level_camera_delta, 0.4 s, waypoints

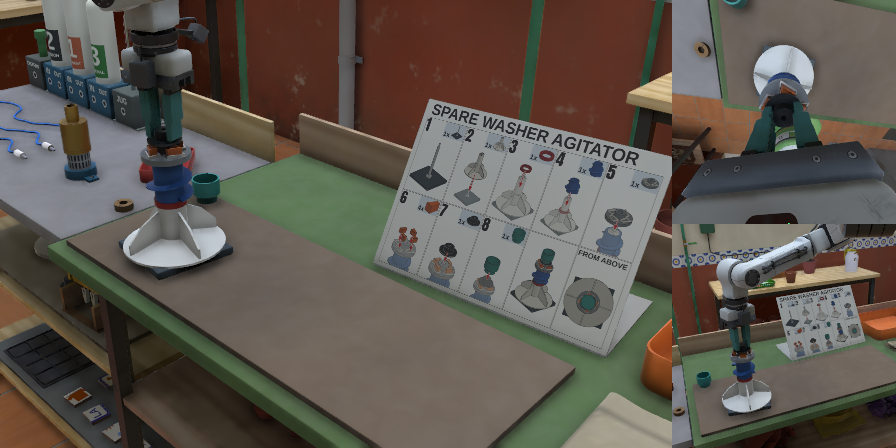R -263 410 1119, 0 100 0, 91 0 -42, 28. Base. Camera 635, 0 46 89, 100 -1 0

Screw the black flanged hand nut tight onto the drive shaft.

R500501501501601499473 B500500500
